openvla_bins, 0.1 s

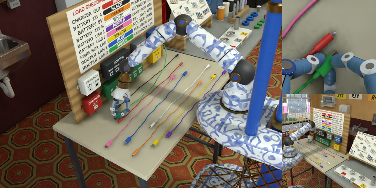R -117 105 1475, -19 93 31, -96 -24 12, 12, tips 0 -15 147, 10 6 145, -13 9 146. Base. Camera 975, -8 -80 -60

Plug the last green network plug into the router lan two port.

128 126 127 126 128 129 0 128 128 128 129 129 128 128 128 128 128 128 128
